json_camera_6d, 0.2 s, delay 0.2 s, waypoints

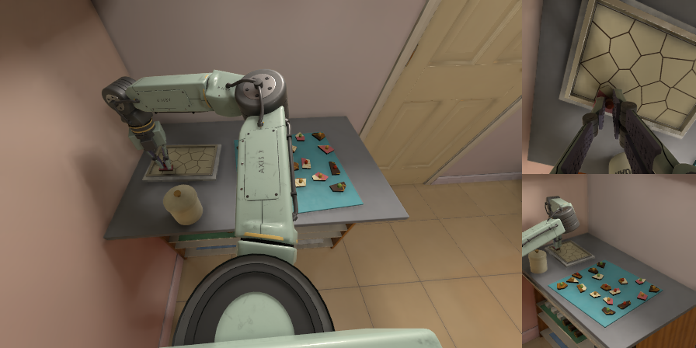R -339 -39 655, 0 64 77, 93 -28 23, 10. Base. Camera 541, 0 -64 -77
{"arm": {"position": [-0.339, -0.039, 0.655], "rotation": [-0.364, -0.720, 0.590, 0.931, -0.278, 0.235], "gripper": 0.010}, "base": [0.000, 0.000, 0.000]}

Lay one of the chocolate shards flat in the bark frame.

{"arm": {"position": [-0.339, -0.030, 0.666], "rotation": [-0.368, -0.719, 0.590, 0.930, -0.283, 0.235], "gripper": 0.008}, "base": [0.000, 0.000, 0.000]}
